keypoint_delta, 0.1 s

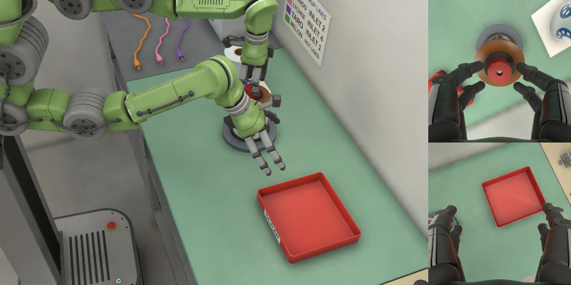R 142 892 818, 55 84 0, 0 0 -100, 126, tips 18 -74 147, 18 74 147, -18 74 147, -18 -74 147. L 113 923 1083, 0 100 0, 31 0 95, 48, tips 18 32 147, 18 -32 147, -18 -32 147, -18 32 147. Base. Camera 1128, 0 73 68, 100 0 0

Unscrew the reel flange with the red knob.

R500500500t500500500i500500500m500500500r500500500 L500505499532500485469500515t500500500i500500500m500500500r500501500
